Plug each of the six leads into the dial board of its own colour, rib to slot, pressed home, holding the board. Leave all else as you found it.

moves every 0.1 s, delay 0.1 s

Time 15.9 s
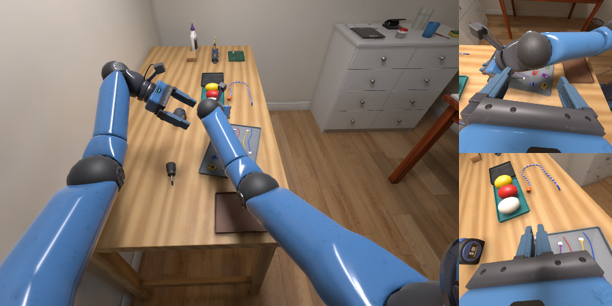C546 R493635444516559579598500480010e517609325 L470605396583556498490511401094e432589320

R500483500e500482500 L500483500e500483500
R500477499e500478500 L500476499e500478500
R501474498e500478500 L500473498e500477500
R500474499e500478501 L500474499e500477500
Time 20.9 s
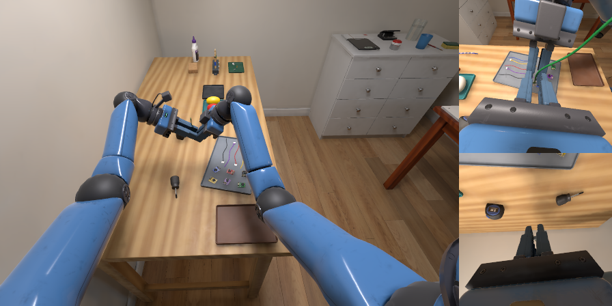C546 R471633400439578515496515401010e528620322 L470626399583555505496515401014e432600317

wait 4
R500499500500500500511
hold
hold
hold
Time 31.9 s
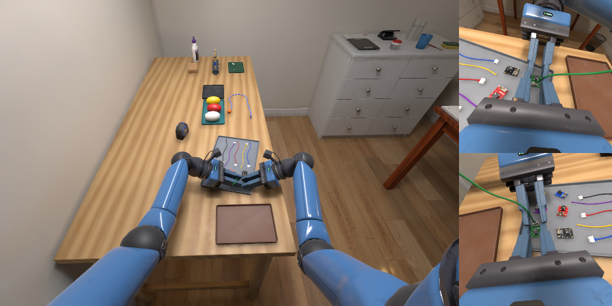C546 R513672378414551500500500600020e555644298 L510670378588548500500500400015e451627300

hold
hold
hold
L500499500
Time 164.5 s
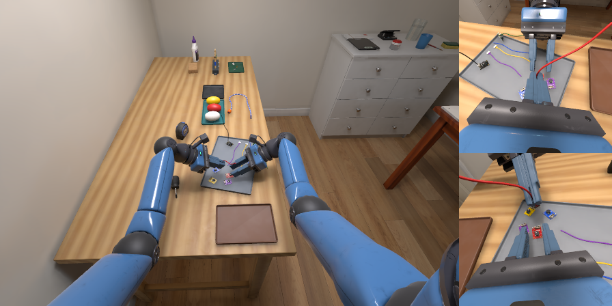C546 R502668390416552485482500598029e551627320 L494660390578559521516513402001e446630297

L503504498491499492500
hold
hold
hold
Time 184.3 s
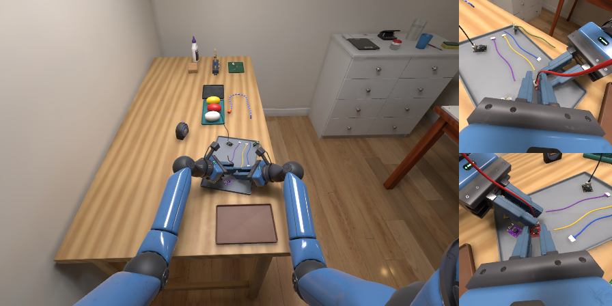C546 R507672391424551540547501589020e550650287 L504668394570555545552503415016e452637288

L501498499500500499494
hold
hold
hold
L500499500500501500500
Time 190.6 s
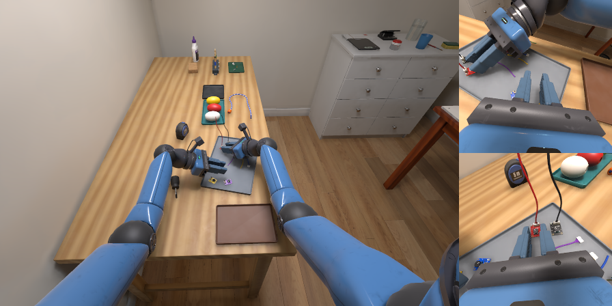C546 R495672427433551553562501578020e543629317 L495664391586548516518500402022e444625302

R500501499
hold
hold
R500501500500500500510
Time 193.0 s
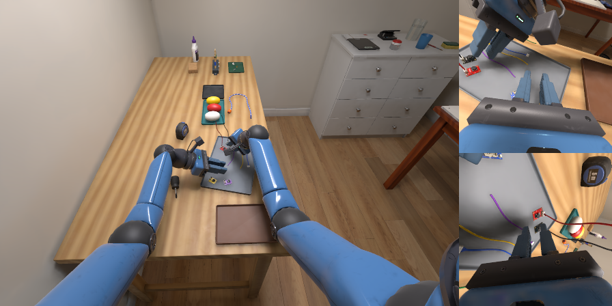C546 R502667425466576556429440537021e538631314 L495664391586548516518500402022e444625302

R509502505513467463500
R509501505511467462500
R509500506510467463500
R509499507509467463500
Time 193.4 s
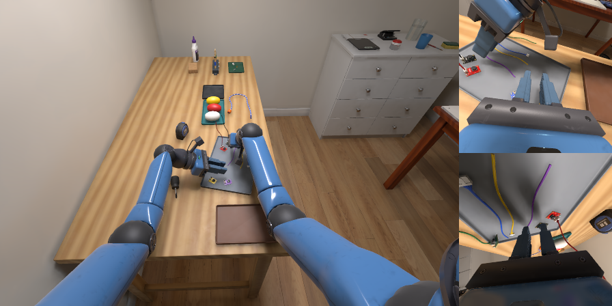C546 R506668427481579558402488484021e535630315 L495664391586548516518500402022e444625302

R509499507508467462500
R508498507507467462500
R508498508505467462500
R507497508503467462500
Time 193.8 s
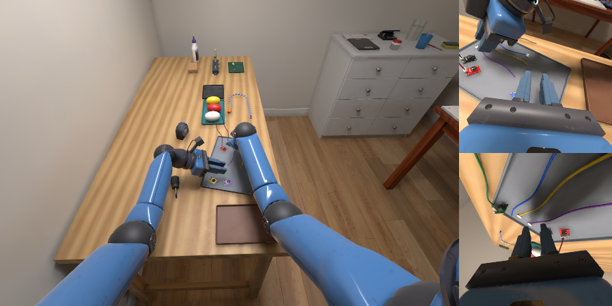C546 R510668430496578562432543441021e533628317 L495664391586548516518500402022e444625302

R505498508502468461500
R504497509502468460500
R504497508500468460500
R502498508499469460500
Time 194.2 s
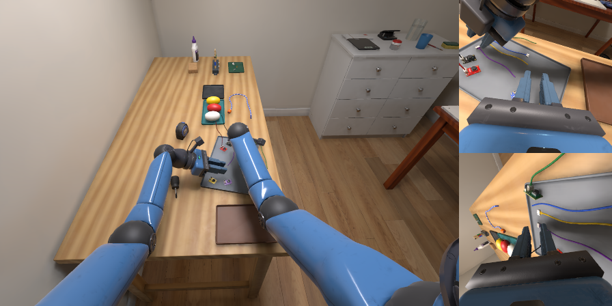C546 R513667434510574566502567425021e530625319 L495664391586548516518500402022e444625302

R501498508498469460500
R500499507497470460500
R499501507497472461500
R498502506497475463500
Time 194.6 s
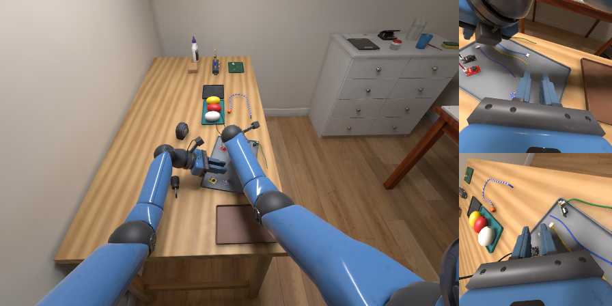C546 R514667438521567571571540442021e527621320 L495664391586548516518500402022e444625302

R499503504497482472500
R499503502498489483500
R500502501499495492500
R500501500
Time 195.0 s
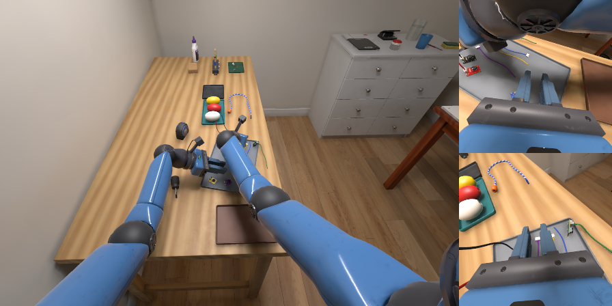C546 R513668440527560576594502465021e524619322 L495664391586548516518500402022e444625302

hold
hold
R500503501500501501495
R501507502501502501500
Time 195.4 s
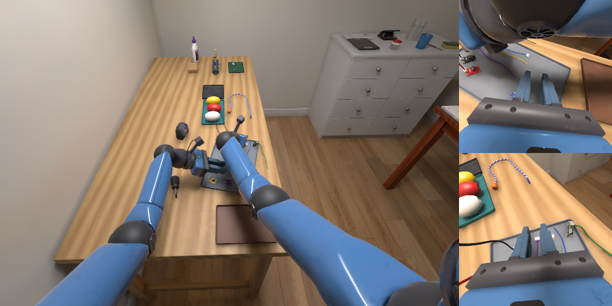C546 R513668440527559576594500466021e524618322 L495664391586548516518500402022e444625302

R501507501
R500507500
R500505500
R500502500
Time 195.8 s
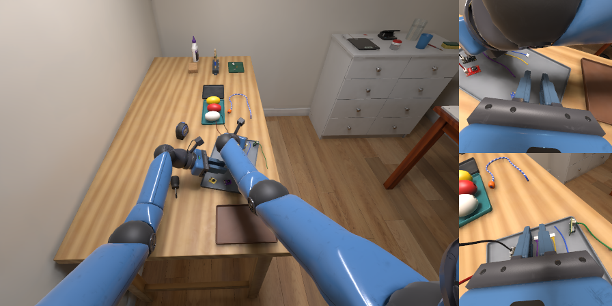C546 R513672441528559576593501464016e523615324 L495664391586548516518500402022e444625302

hold
R500500500
hold
hold
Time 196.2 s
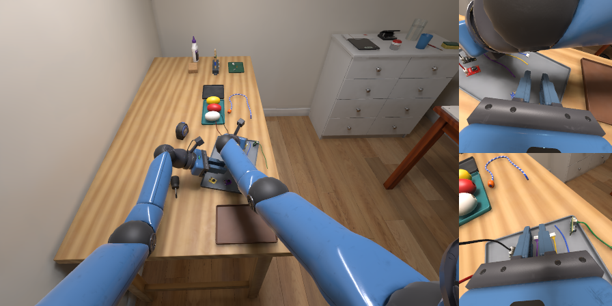C546 R513672441528559576593501465016e523614325 L495664391586548516518500402022e444625302

R500500499500500500491
hold
hold
hold
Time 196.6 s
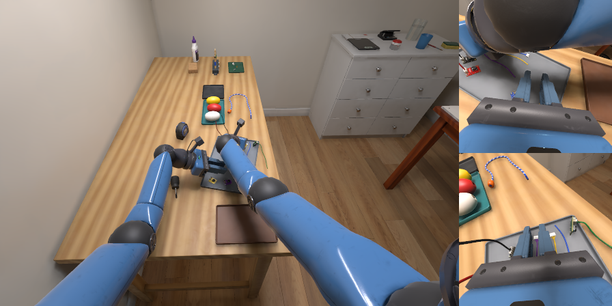C546 R513672441528559576593501465016e523614325 L495664391586548516518500402022e444625302

hold
hold
R500499500500500500496
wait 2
R500494501 L493492501502501501506
R500486501 L483484502503502501500
R500472500500501500500 L472475504504503502500
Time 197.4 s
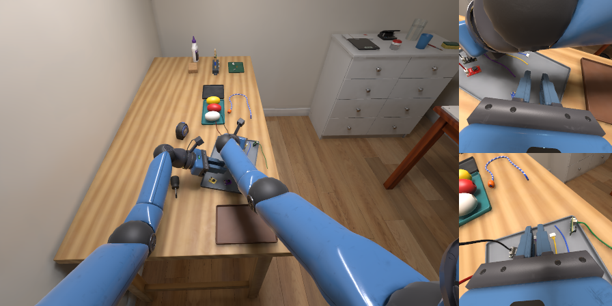C546 R513671441528559576594501465011e523614324 L494663391586548516517502402022e444625302

R499459498500502502500 L463467505506503504500
R493451494499504508500 L459462505507503505500
R487447489498507515500 L458462504506504505500
R479448483496510524500 L458462505506504505500
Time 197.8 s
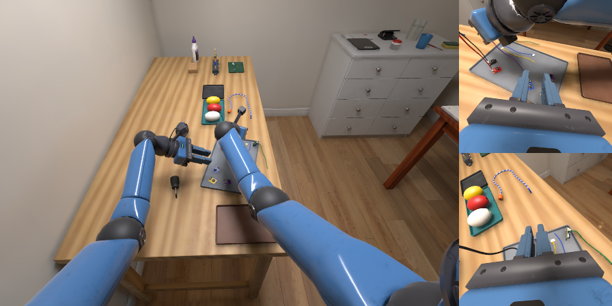C546 R512655440527561575592506462011e524619321 L479649393584551516513511401028e437623304

R471450478493512531500 L458462506506503506500
R464455474490513535500 L459464505505503506500
R460461471488514538500 L461465504504503506500
R456469468485515540500 L470472503503502505500
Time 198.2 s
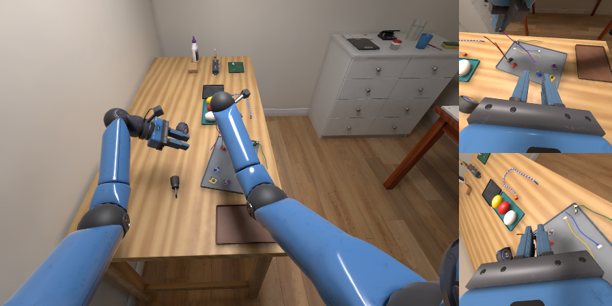C546 R500634431509575565574539445011e522616323 L460633395580557517506520402028e429615308

R452478466481514541500 L480482502502501504500
R449491464477512541500 L490492501
R447504462474510540500
R448518463473506536500 L501500500
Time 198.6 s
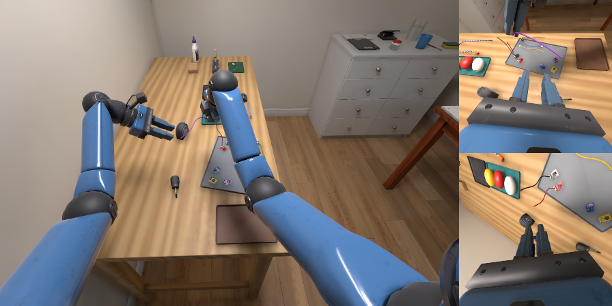C546 R479624416471584545530553421011e521613325 L450624396577561517503524403028e424608311

R452526466474504531500
R465525474479502523500
R478520483486501515500
R489511492492501508500
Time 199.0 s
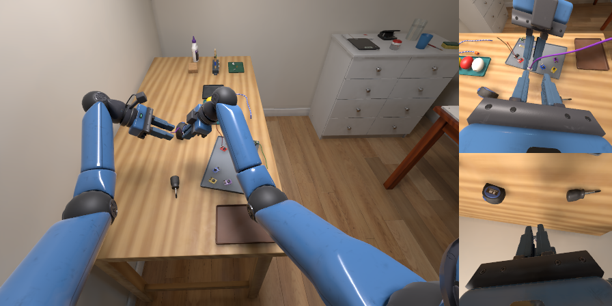C546 R459633402436575519505529404011e523619321 L450624396577561517503524403028e424608311

hold
R500500500
hold
hold
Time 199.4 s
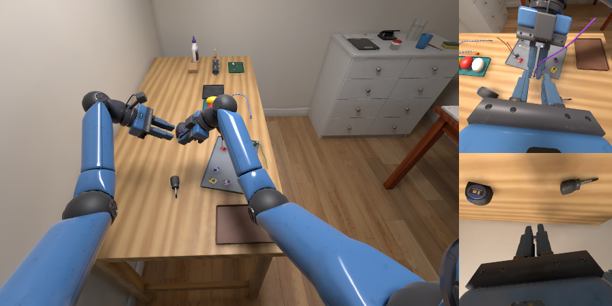C546 R456636400431571514503522403011e524620320 L450624396577561517503524403028e424608311

hold
hold
R500500499
hold
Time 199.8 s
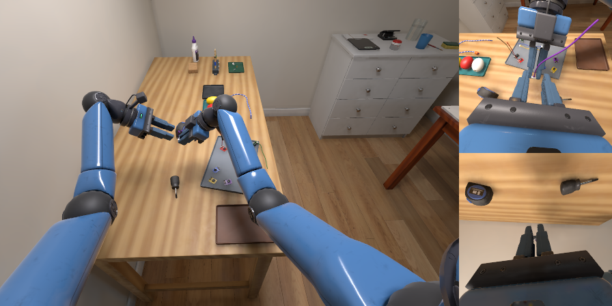C546 R456636400431571514503522403011e524620320 L450624396577561517503524403028e424608311

hold
R500500500
hold
L504503501500501500496
L510509503499501500500
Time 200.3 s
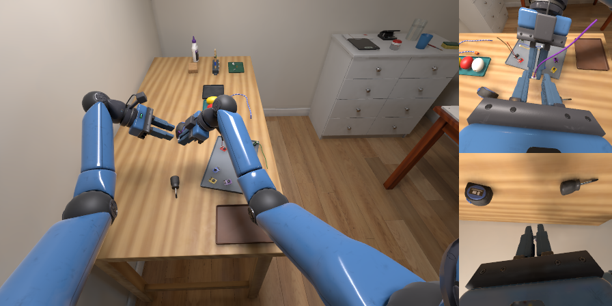C546 R456636400431571514503522403011e524620320 L451624396577561517503524403028e424608311

L512511504499500500490
L510509503
L507507502
L504505501
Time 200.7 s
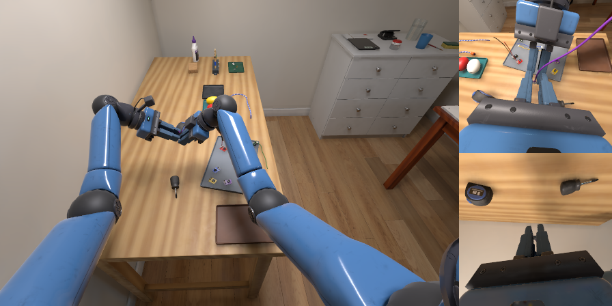C546 R456636400431571514503522403011e523620320 L455629398577561516502523403018e426608312

L502503500
hold
hold
hold
L500500500499500501497
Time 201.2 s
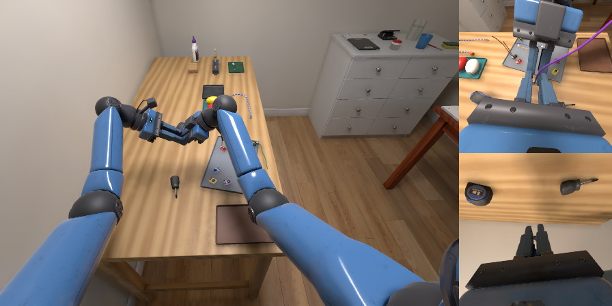C546 R456636400431571514503522403011e523620320 L456630398577561516503523403018e427609312

hold
hold
hold
hold
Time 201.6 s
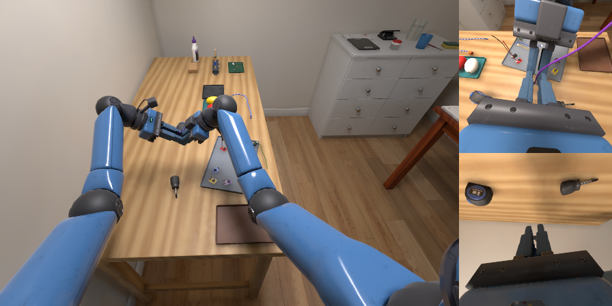C546 R456636400431571514503522403011e524620320 L456630398577562516502522402015e427608312

hold
L500499500500500500492
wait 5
R500500499500500500511
hold
hold
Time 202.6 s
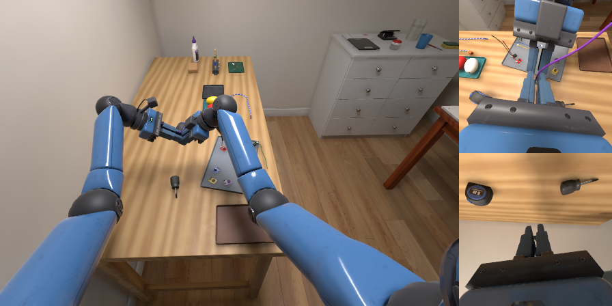C546 R456636400431571515502522403011e524620320 L456630398577562515502522402011e427608312

hold
L500500499
R500499500
R502500500
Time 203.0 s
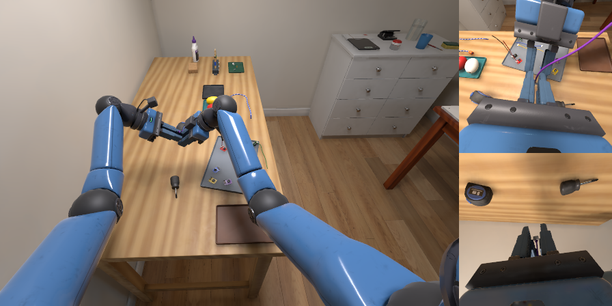C546 R456636399431571514502522402022e524620320 L456630398577562516502522402011e427608312

R506502501
R512504501499500500500
R517506501497502500500
R521508498490508501514
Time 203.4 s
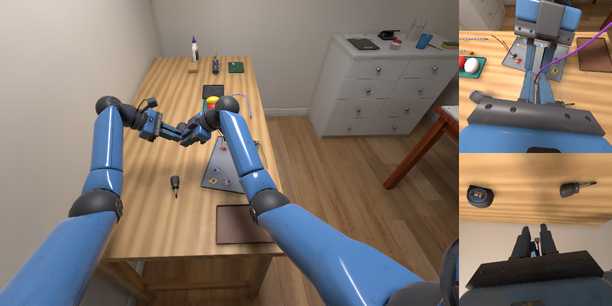C546 R458637400431571514502521402022e525621320 L456630398577562516502522402011e427608312

R523510494480515503500
R524510491471522503500
R526510489464526503500
R526509487461528503500 L505504498499499499500
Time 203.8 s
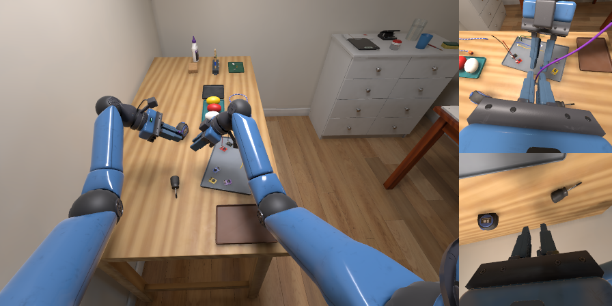C546 R468641398431572509480493402022e530624319 L456630398577562516502522402011e427608312

R525508487460529502500 L513511495498497499500
R525508489460530501500 L524521489497494498500
R525507489460529500500 L536530483495491496500
R525506489460528499500 L544537479494489494500
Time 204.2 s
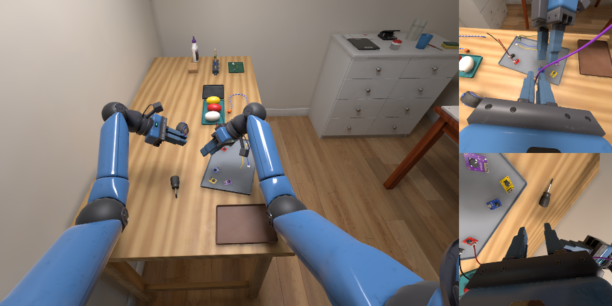C546 R480645392430571496444442441036e536626319 L462635396577561518508519402011e430615308

R525506491459528498500 L547539478494489494500
R525507492459528497500 L546539478493490494500
R525507493459527497500 L544538479493490493500
R525507494458527496500 L539535483495491494500
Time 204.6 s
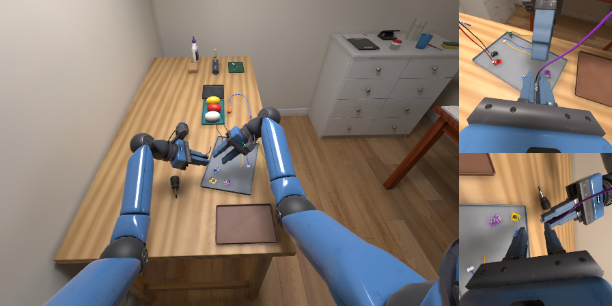C546 R491648388427566484432428512036e542626320 L482652386579557525525508403011e440634294

R525507495458526495500 L531530490497494496500
R525508496458524494500 L520522496498497498500
R524509497459523494500 L509513499
R518511496465519494500 L503506500
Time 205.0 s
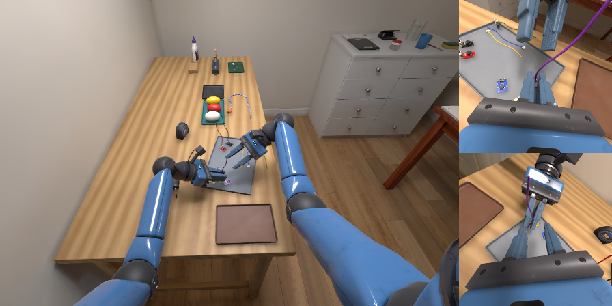C546 R502652386423558474446462575036e549625322 L495666382580553529534500406011e446640285

R507514495475514496500 L501502500
R498513494486508497500 L500500500
R493511495494503498500
R493507497
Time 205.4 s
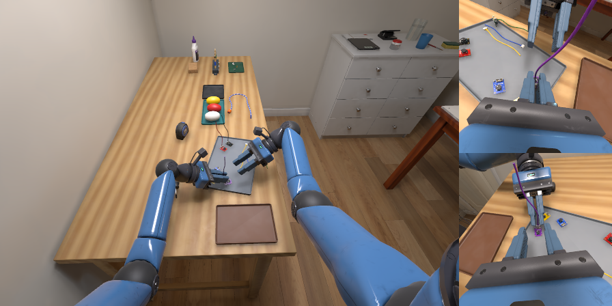C546 R506658384420551469464500593036e551624322 L496667381580553529534500406011e446640285

hold
hold
R500500500
hold
R497500499501500500490
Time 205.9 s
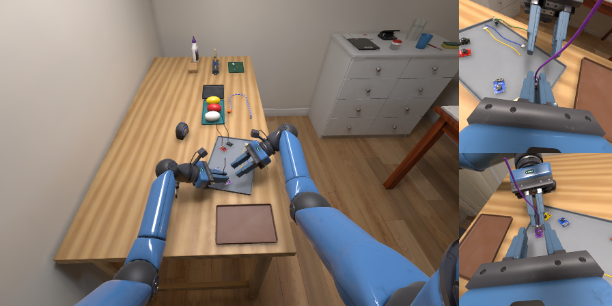C546 R504660383420551469464501593036e551625321 L496667382580553529534500406011e446640285

R491499498 L500501499
R487499497 L500502499499500501500
R487499496 L500503500
R489499496 L500502500
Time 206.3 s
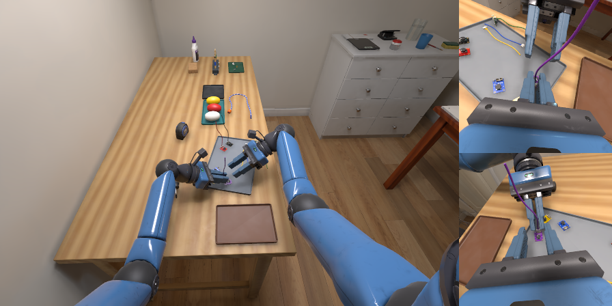C546 R501659383420551469464500593036e549626321 L496668381579554529534499406011e446640285

R490499497 L501503500
R491499498 L500504499
R492499499501500501500 L500504499
R494500499 L500505499
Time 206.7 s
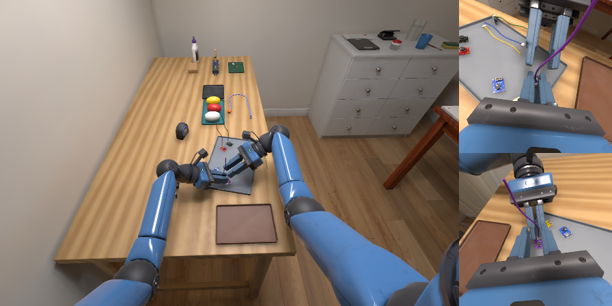C546 R496659381420552469464500593026e547627319 L497669382579554529534500406011e446640285

R497500499500500500500
L500504499
L500502500
hold
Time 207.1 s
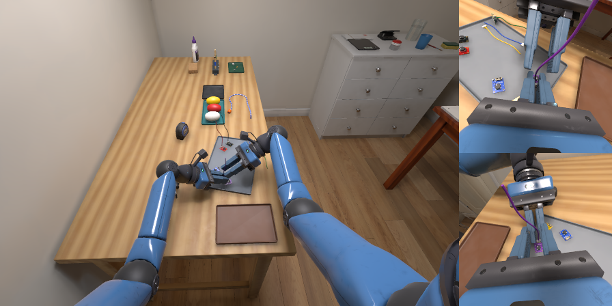C546 R495659381420551470464499593026e546628319 L496669382579553529534500406011e446640285

hold
L500500499
L500499499
hold
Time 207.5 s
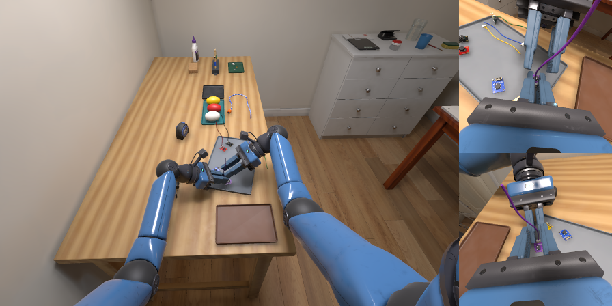C546 R495659381420551470464499593026e546628319 L496669382579554529534499406011e446640285

hold
L500501500
L500502500
L499503500
hold
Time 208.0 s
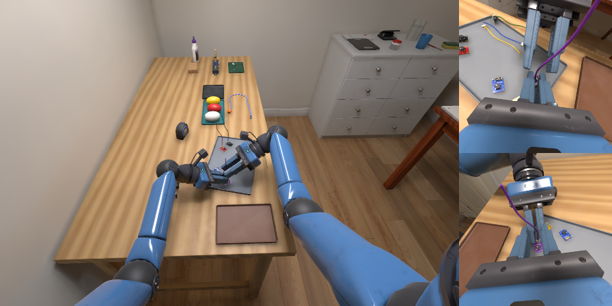C546 R495659381420551470464499593026e546628319 L497669382579554529534499406011e446640285

L499504500
hold
hold
hold
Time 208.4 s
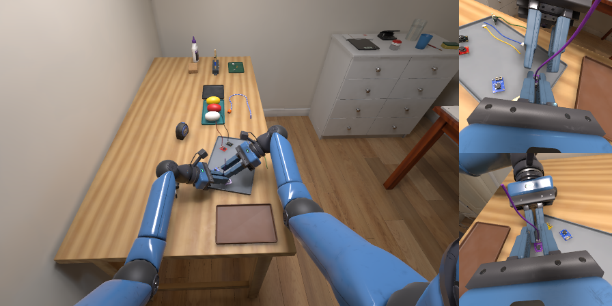C546 R495659381420551470464499593026e546628319 L496669382579554529534499406011e446640285

hold
L500502500
L500500500
L500498500
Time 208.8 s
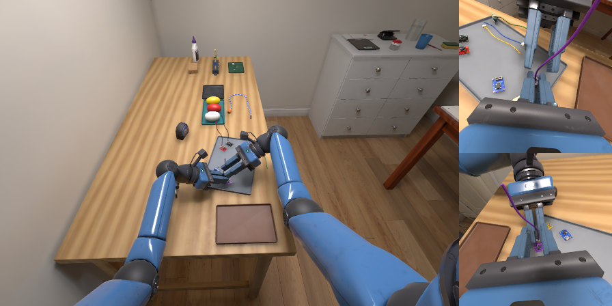C546 R495659381420551470464499593026e546628319 L496669382579554529534499406011e446640285

L500497499
hold
hold
hold
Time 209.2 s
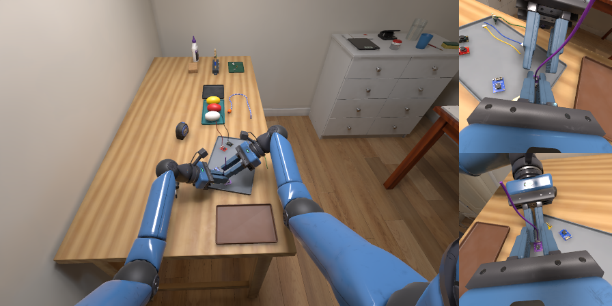C546 R495659381420551470464500593026e546628319 L496668381579554528534499406011e446640285

hold
L500501501
L500502500
L500503500
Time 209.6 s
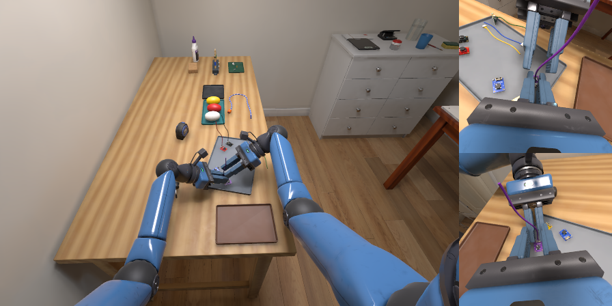C546 R495659381420551470464500593026e546628319 L496668381579554528534499406011e446640285

hold
L500503499
R500500500500500500474
hold
hold
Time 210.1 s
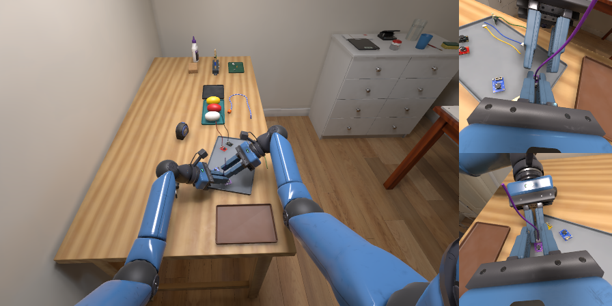C546 R495659381420551470464499593026e546628319 L496669382579554529534500406011e446640285

hold
hold
hold
hold
